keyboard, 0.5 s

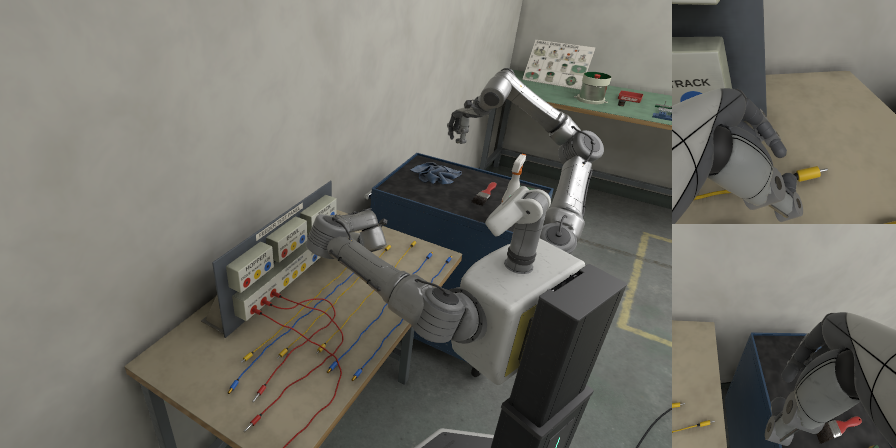R 418 709 1631, -16 98 -6, -33 0 94, 9, tips 17 32 122, 18 69 124, 6 47 80, -10 43 72. L 100 1126 1570, 28 81 52, 88 0 -47, 10, tips 17 -33 122, 18 -70 123, 7 -47 80, -11 -44 71. Base. Camera 1171, 0 54 84, 100 -1 0

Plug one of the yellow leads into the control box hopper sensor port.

R> x1 L> d3 f9 w10 e1
